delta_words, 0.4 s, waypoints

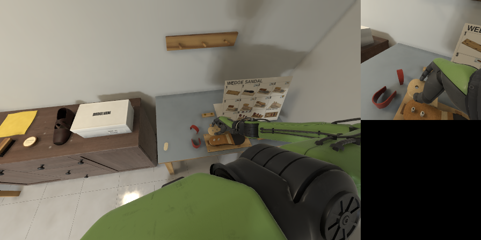R 203 631 329, -40 92 -6, -16 0 99, 24, tips 15 20 124, 16 74 125, 6 44 65, -10 42 58. Base. Head -22 58. Camera 739, 0 85 53, 100 0 0

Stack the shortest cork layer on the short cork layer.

R right 8 down 15 near 7 tipaway 2 cw 1 tipleft 1 close 15t501504499i500496499m500500500r500500500 B500500500 E500498
